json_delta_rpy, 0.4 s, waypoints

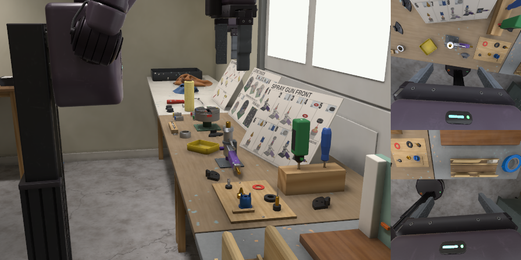R 303 -530 441, 0 0 -100, 0 -100 0, 110. L 504 92 405, 0 0 -100, 0 -100 0, 110. Base. Camera 68 -1222 505, 23 94 -26, 97 -24 -1

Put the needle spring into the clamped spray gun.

{"right": {"position": {"x": 0.1, "y": -1.1, "z": -0.6}}, "left": {"position": {"x": 0.1, "y": -1.1, "z": 0.0}}, "base": {"forward": 2.2, "left": -104.0, "turn_left": 1.2}}
